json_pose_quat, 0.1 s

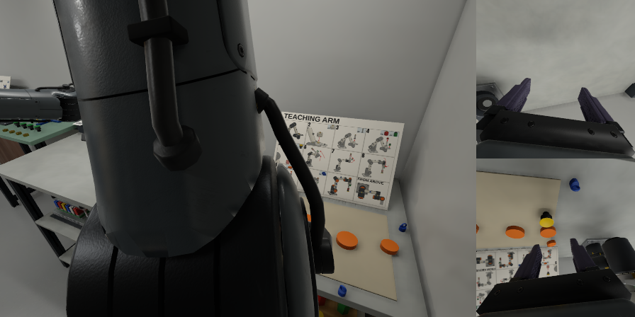R 353 -184 123, 57 23 -79, -37 93 1, 57. L 347 379 210, 32 25 -91, 4 96 28, 94. Base. Camera -113 -387 585, 74 44 -51, 49 -87 -5
{"right": {"position": [0.353, -0.184, 0.123], "rotation": [0.316, -0.177, 0.930, 0.064], "gripper": 0.057}, "left": {"position": [0.347, 0.379, 0.210], "rotation": [0.160, 0.045, 0.976, 0.138], "gripper": 0.094}, "base": [0.000, 0.000, 0.000]}

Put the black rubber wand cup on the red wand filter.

{"right": {"position": [0.366, -0.191, 0.088], "rotation": [0.329, -0.168, 0.927, 0.064]}, "left": {"position": [0.347, 0.379, 0.209]}}
